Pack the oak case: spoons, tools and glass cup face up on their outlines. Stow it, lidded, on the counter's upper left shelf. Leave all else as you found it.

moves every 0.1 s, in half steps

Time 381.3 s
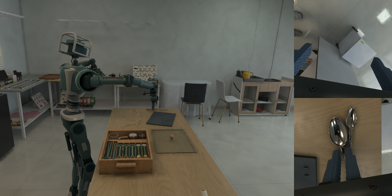C515 R519644719500600500490500600010e467571669 L370602826524597504580478556109e285569816

hold
hold
R500500500500500500490
hold
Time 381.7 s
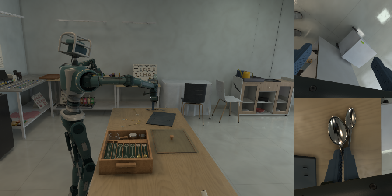C515 R519644720500600500490500600005e466571669 L370602826524597504580478556109e285569816

hold
hold
hold
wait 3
R501500497
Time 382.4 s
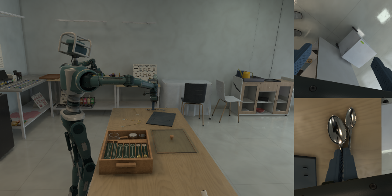C515 R519644720500600500490500600004e466571669 L370602826524597504580478556109e285569816

R499500496
hold
hold
hold
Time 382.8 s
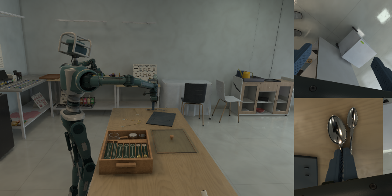C515 R519644719500600500490500600004e467571668 L370602826524597504580478556109e285569816

R498488501
R500470500
R499442496
R497420485500496500500
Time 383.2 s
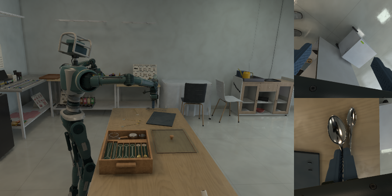C515 R519638719500600500490500600004e467567667 L370603826524597504580478556109e285569816

R492412459498486501500
R487418434498478501500
R482440408501470502500
R480464393501466502500e486470389
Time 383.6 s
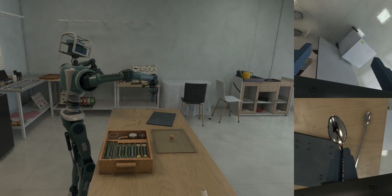C515 R517622706501600500475500597004e466558651 L370603826524597504580478556109e285569816

R478484387498462501500
R478494387498462501500
R477500386499462503500
R480500386501462502500
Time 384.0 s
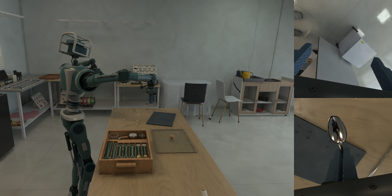C515 R512620682500600500450500587004e461557628 L370603826524597504580478556109e285569816

R480498386500462500500
R478498387500462500500
R477498386498462501500
R478498387498462501500
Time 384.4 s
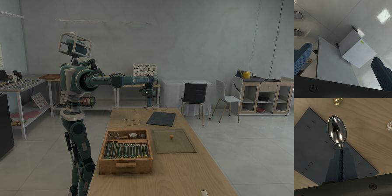C515 R508619658501600500428500569004e451562608 L370602826524597504580478556109e285569816

R478498387498462501500
R480500386500462500500
R480498386500462500500
R478498387498462501500
